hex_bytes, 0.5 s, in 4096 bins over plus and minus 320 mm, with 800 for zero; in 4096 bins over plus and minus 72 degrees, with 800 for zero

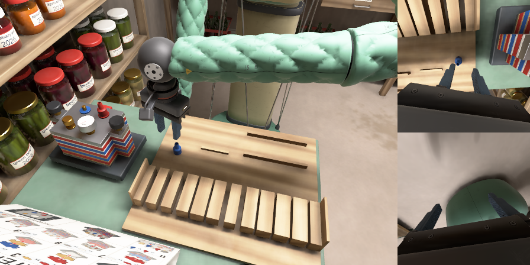R -107 1243 957, 45 87 20, -10 -18 98, 110. L -80 502 461, 0 100 0, -84 0 54, 40. Base. Camera 1441, 0 74 67, 100 1 0

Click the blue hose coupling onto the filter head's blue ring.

7FF8008008008008000007E17B587D800800800A3D800800800
